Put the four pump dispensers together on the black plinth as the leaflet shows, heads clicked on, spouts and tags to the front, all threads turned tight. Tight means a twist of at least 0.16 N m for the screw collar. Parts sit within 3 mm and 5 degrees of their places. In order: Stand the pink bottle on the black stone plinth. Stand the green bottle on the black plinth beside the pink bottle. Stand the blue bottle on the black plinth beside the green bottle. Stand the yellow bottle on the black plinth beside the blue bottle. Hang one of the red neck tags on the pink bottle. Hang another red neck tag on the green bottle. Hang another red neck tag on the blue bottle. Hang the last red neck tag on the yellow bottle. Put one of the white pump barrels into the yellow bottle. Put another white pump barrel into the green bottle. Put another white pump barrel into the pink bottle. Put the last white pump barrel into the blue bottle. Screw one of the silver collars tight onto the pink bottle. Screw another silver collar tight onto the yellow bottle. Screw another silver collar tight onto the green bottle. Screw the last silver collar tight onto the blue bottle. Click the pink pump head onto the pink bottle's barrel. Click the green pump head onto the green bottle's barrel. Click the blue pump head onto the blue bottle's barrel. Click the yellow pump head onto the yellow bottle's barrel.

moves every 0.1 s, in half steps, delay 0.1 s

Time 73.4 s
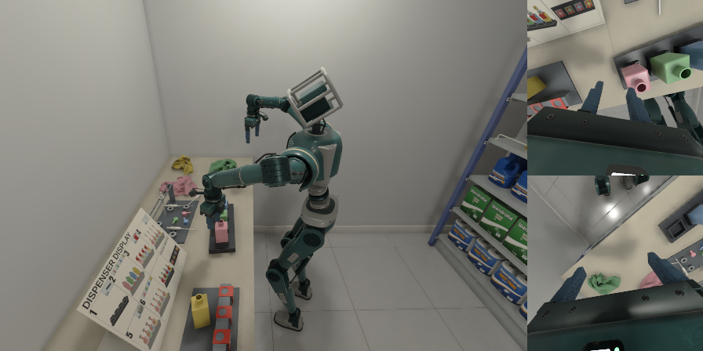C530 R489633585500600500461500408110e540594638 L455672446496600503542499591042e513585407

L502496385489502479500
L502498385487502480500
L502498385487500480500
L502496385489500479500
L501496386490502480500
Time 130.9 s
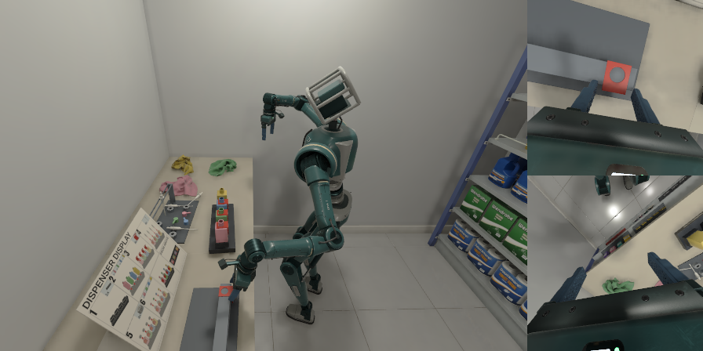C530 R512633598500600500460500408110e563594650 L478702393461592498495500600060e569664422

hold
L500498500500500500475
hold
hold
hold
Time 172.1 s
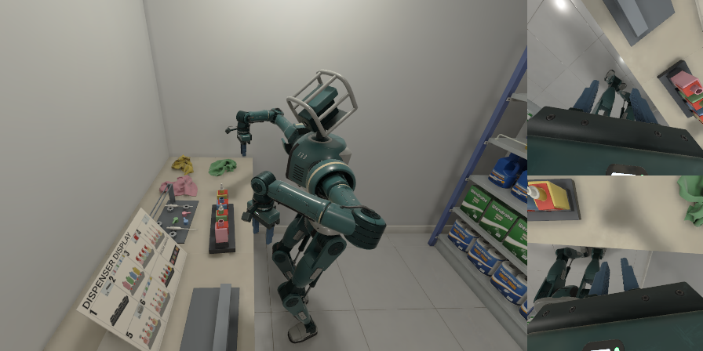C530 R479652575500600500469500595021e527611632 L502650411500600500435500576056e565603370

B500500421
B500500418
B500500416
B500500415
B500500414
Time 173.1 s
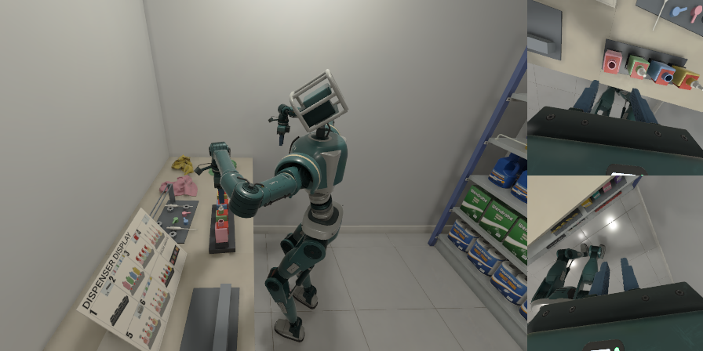C530 R537652616500600500530500595021e609611635 L461650469500600500491500600056e489603399

B500500419
B500500421
B500500425
B500500429
B500500433
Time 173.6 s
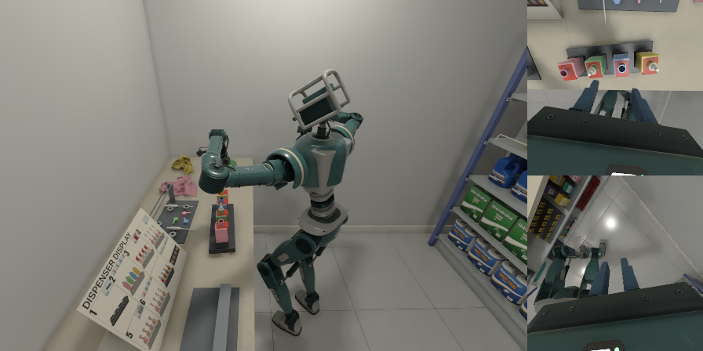C530 R572652622500600500557501582021e646611618 L456650503500600500521500598056e462603428

B500500437
B500500442
B500500447
B500500453
B500500460
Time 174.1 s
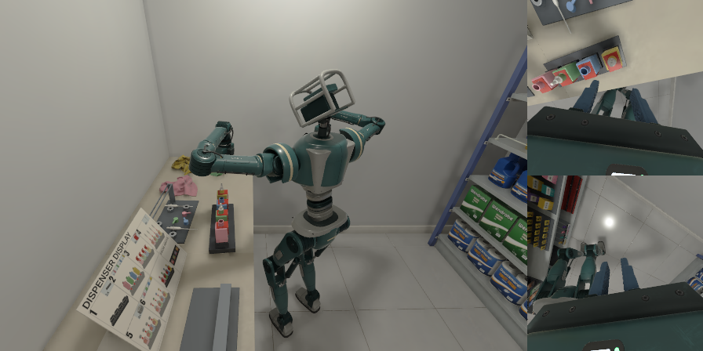C530 R598652619500600500574500568021e670611599 L459650529500600500542500591056e447603455

B500500466
B500500472
B500500478
B500500485
B500500492
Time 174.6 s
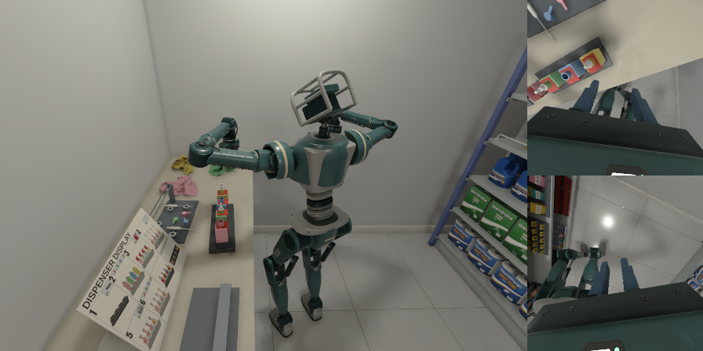C530 R612652615500600500581500558021e680611586 L463650543500600500553500585056e442603470

B504498498
B515494500
B528490500
B533488499
B527490500
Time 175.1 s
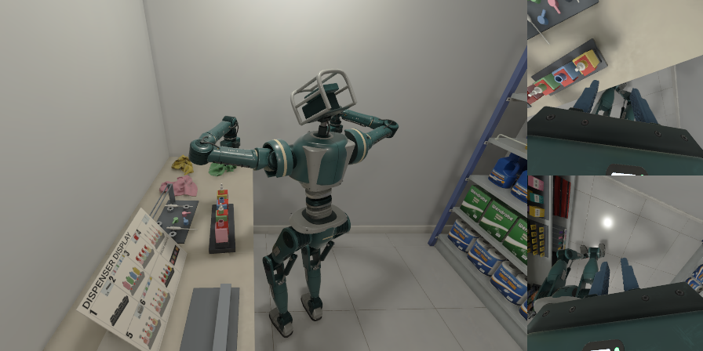C530 R613652620500600500582500557021e681610591 L463650550500600500554500584056e442603478

B513495500
hold
hold
hold
hold
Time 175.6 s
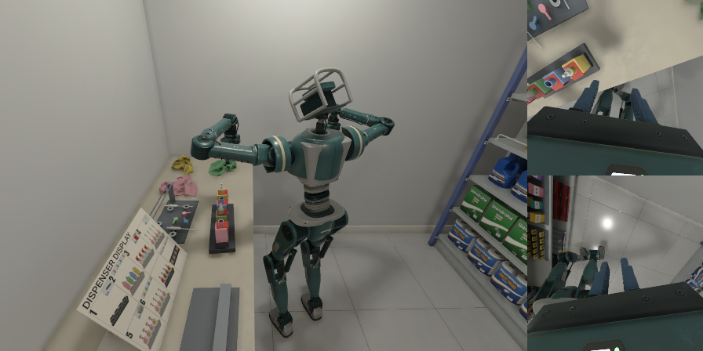C530 R612652628500600500582500557021e681610599 L462650557500600500554500584056e441603486

hold
hold
L484508482501510502500
L466520462502524503460
L449534442502540503460
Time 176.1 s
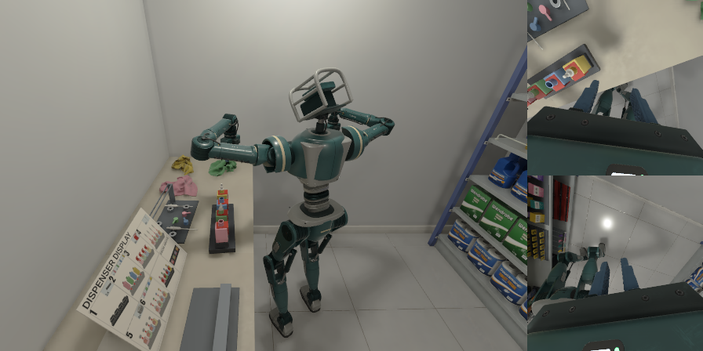C530 R613652628500600500582500557021e681610598 L461650557499600500556500583056e441605484

L437544431504554507461
L432550427504564510500e541646438
L432550427502570511500e555618437
L432550423499574513500e564576429
L431550421498578515500e569548423
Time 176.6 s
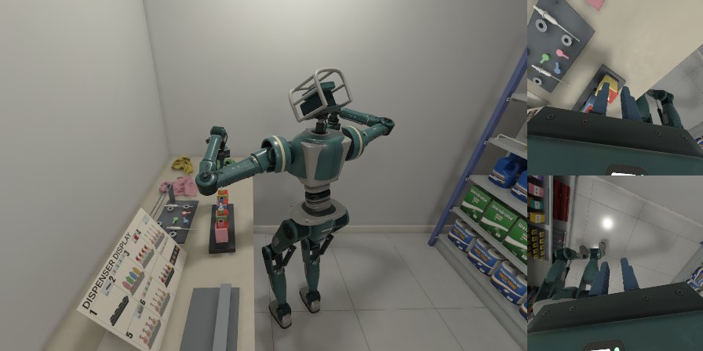C530 R612652628500600500582500557021e681610598 L445661539494600506588503547017e449638468

L430548424499580517500e570538432
L430546428497578518500e566534444
L433546431496578519500
L433546431494580520500e560528464
L433546429494578520500e556522469
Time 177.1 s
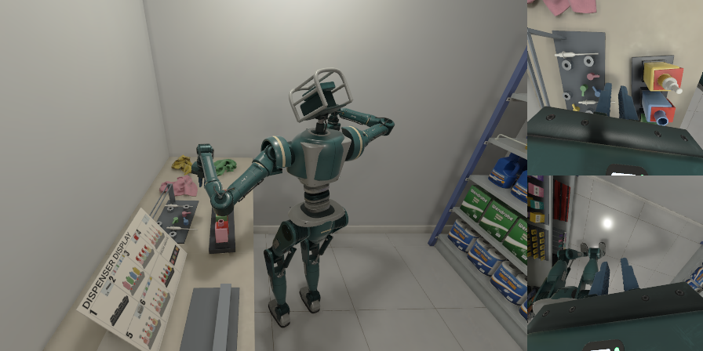C530 R612652628500600500582500557021e681611598 L426674520484598512596518478014e467649451

L432546427492578521500e549516473
L429548426491576523500e542524485
L429548426489574524500e533524493
L429550426489572524500e524526501
L429550426488566522500e515516502
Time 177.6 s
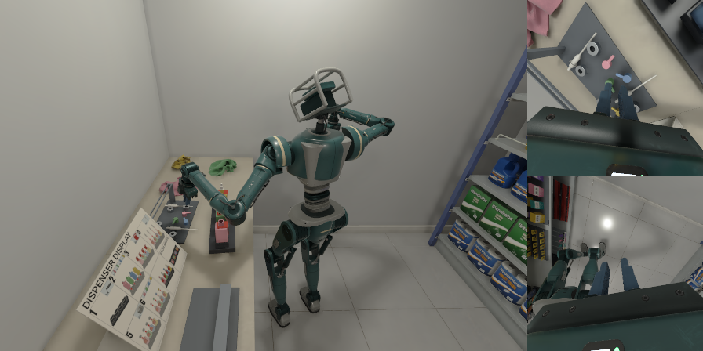C530 R612652628500600500582500557021e681611598 L408686501475595518555529421014e479655446

L433554431490558521500e504506502
L437556438490550518500
L455554460491532513500
L475544483495516508500
L489526498
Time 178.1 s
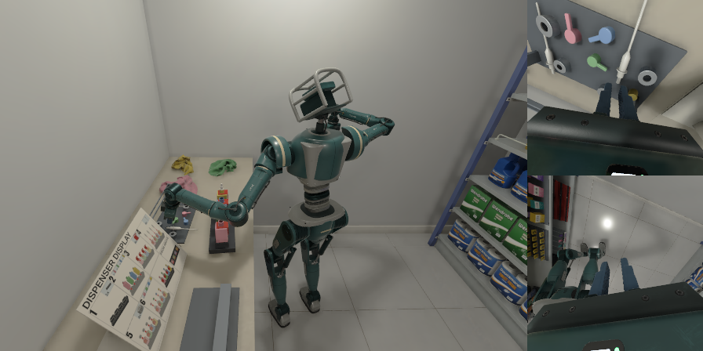C530 R612652628500600500582500557021e681610598 L392701484469592523507526404014e480657447

hold
hold
L499498503
hold
hold
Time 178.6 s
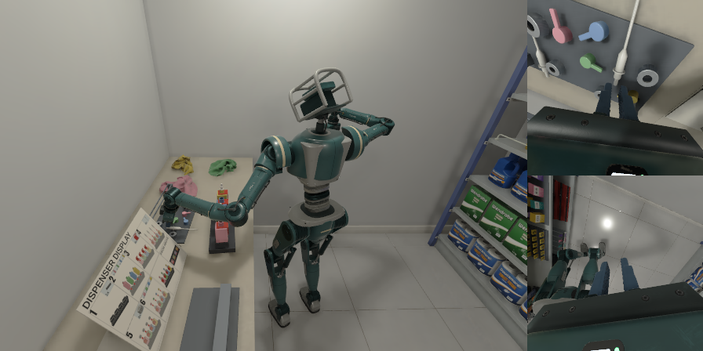C530 R612652628500600500582500557021e681610598 L390704484468592523505525403014e479658447

hold
L489520505501498502500
L480538510502496503500
L484542508
L492532505
L497518502501500502500
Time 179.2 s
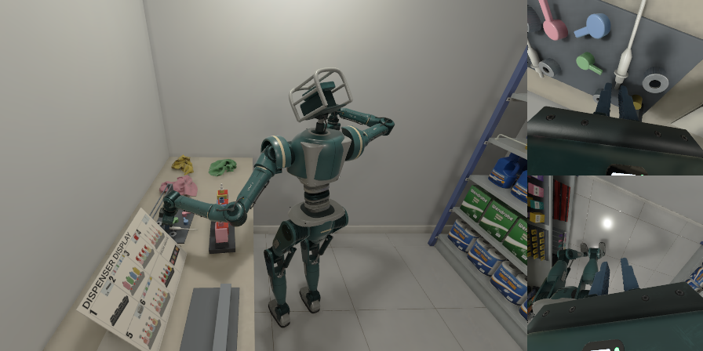C530 R612652628500600500582500557021e681610598 L388710486467591523506527404014e478660449

hold
hold
L502500499500500500486
hold
L500500500
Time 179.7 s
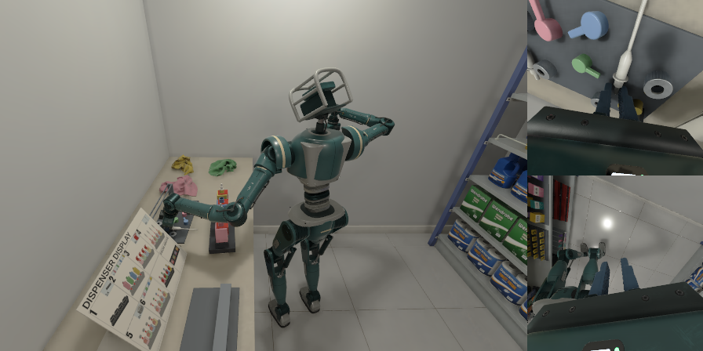C530 R612652628500600500582500557021e681610598 L387712486466591523506527404011e478660450

hold
hold
hold
L503474501
L507446500e504490491
L521420503e509486485
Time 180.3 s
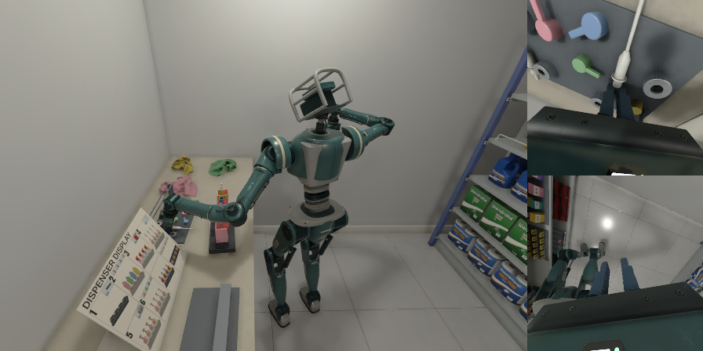C530 R612652628500600500582500557021e681610598 L387710486466591523506527404006e478660449

L534408505e515482479
L543402508e518480477
L546402509e515486483
L547404510e510504496
L549404509e503506501
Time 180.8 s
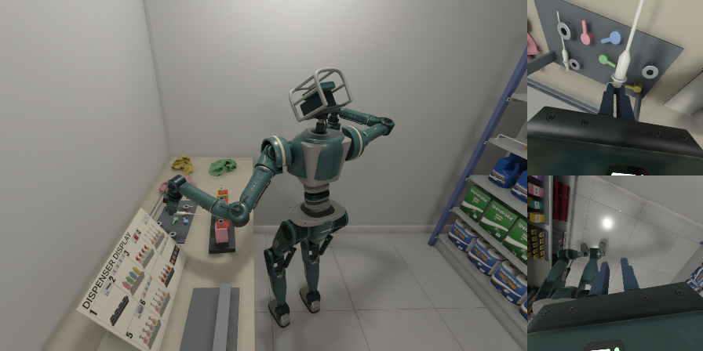C530 R612652628500600500582500557021e681610598 L396687487466591523506527404006e482656444

L549404509e498494497
L549404509e492482495
L549404509e488476493
L546406509e486468490
L540420507e482472495
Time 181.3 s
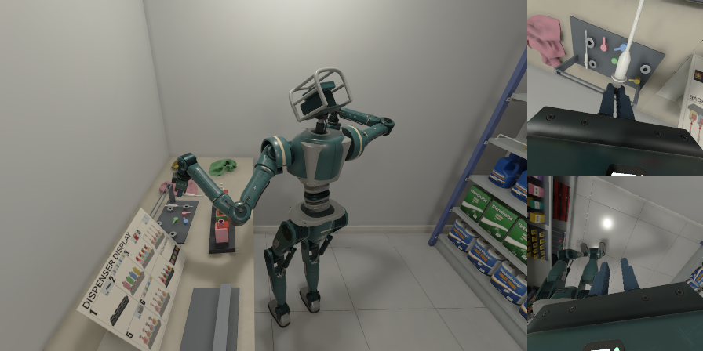C530 R612652628500600500582500557021e681610599 L408664489466591523506527404006e482654443

L531440508e483480499
L518468505502498499500
L506488501
hold
hold
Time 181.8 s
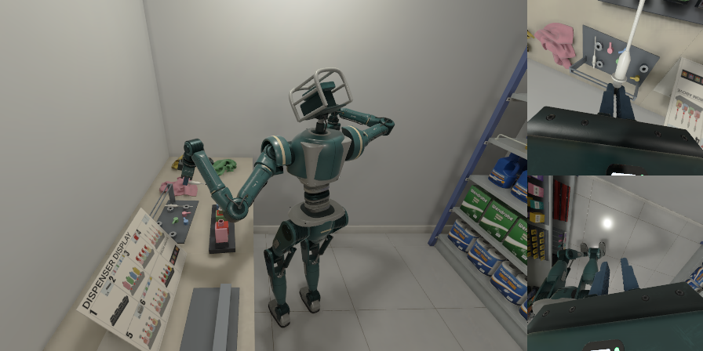C530 R612652628500600500582500557021e681610598 L417648491466591524506527404006e479650443

hold
B499500503
B498499511
B497497523
B496494535
B495492546
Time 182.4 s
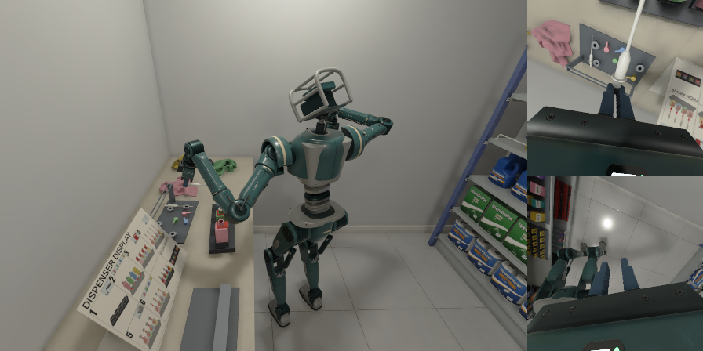C530 R610652629500600500580500560021e679610601 L418648485465591523509527404006e482650439

B494491556
B493490564
B492489571
B491489576
B491488579
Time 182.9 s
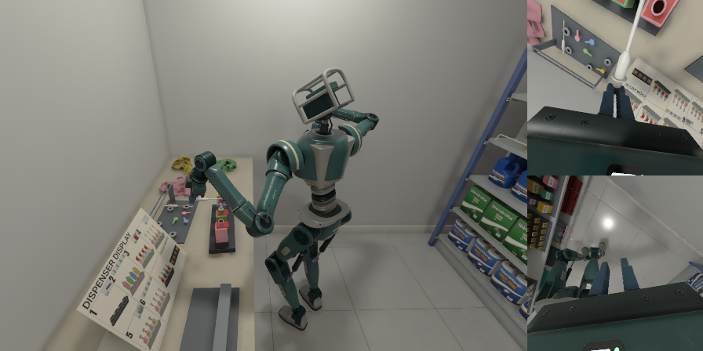C530 R591652633500600500566500575021e664610622 L434648453461591515529528408006e506650422

B491488579
B491488578
B492488575
L500500500499500498500 B492489571
B493490564
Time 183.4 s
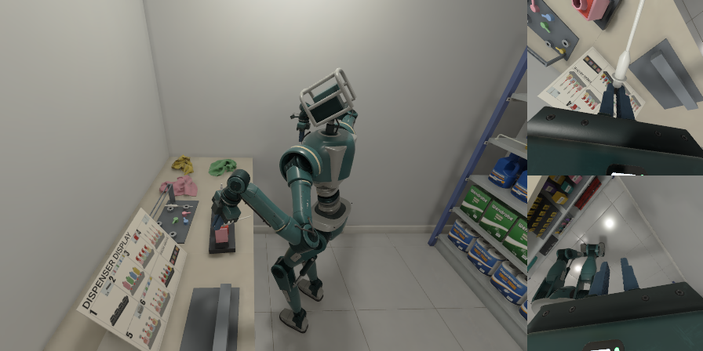C530 R565652633500600500542500591021e639610643 L466648416459591504554528421006e544650406

B494492556
B495493546
B496495535
B497497523
B498499511
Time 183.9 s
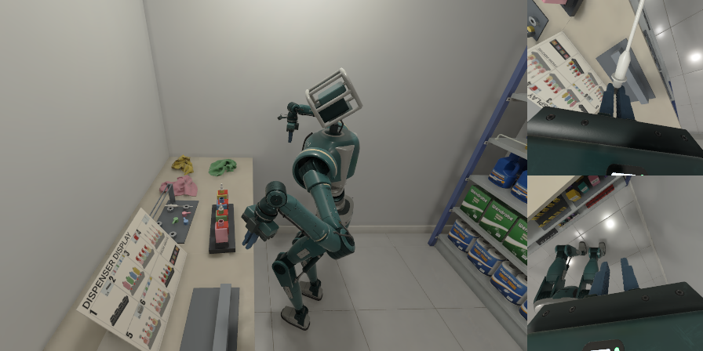C530 R548652629500600500523500597021e619610652 L493648396459591495568527432006e571649402

hold
hold
hold
hold
hold
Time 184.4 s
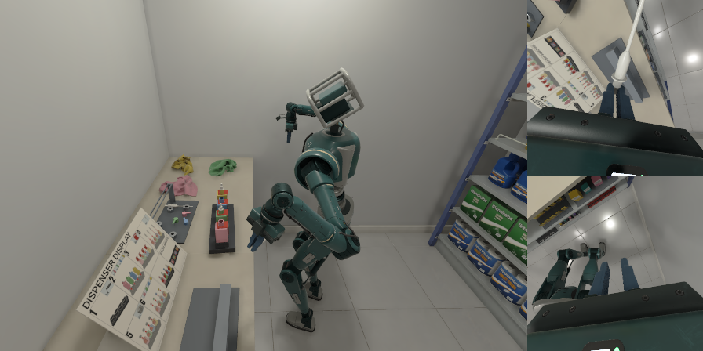C530 R547652628500600500522500598021e617610653 L496648395460591494570527434006e574649401

L495478508504496500500
L492458517511488502500
L483462532528470503500
L477480546545454504500
L476490551555446501500
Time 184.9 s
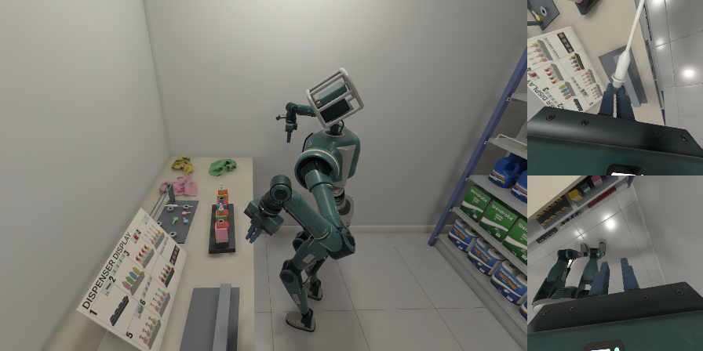C530 R547652628500600500522500598021e617610653 L494642400459591502578537450006e569647400

L477494550557444497500
L478496547557444492500
L480498546556444491500
L480498543558446487500e497508502
L481500541559448484500
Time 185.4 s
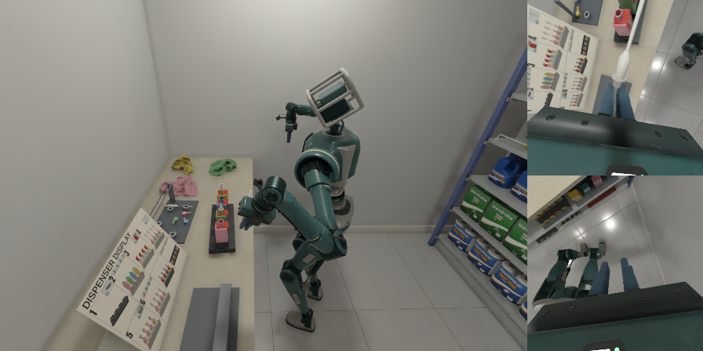C530 R547652628500600500522500598021e617610653 L488641412456586527590541515006e563650400

L483498540558450480500
L483498540558450475500
L484498539558452472500
L486496537558454468500
L486496537557458466500e504504502
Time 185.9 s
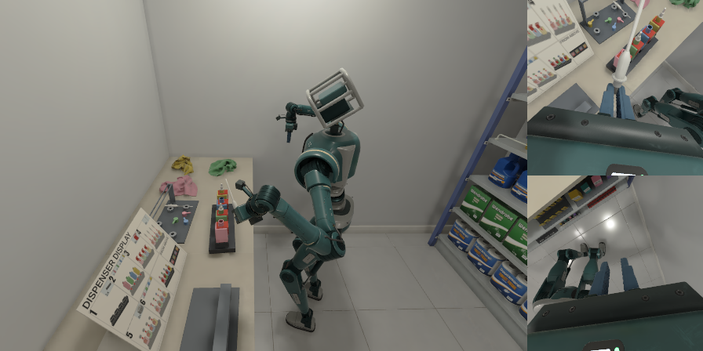C530 R547652628500600500522500598021e617611653 L484640423456574551576499566006e562652401

L483496537556460462500e504500500
L485496536557462459500e503500501
L487496535556464457500e501502502
L487496535555466453500e503500501
L487496535554470451500e502498499
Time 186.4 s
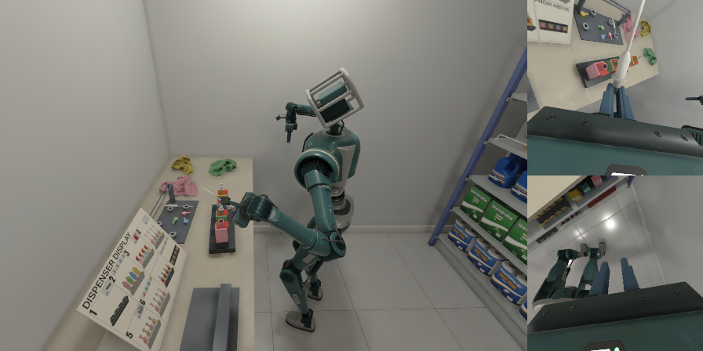C530 R547652628500600500522500598021e617610653 L480639432460557572539440570006e563652401

L487494535555474448500
L487494535553476445500
L487494535552480443500
L487494532547484447500
L491498520530490465500
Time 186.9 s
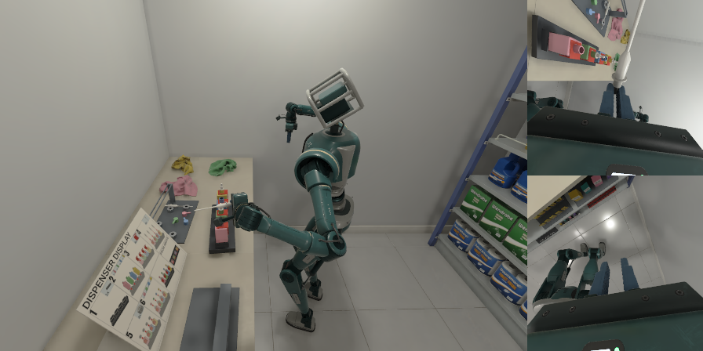C530 R547652628500600500522500598021e617611653 L476637442466536587487407534006e562651400

hold
L501500502502498499500
hold
hold
hold
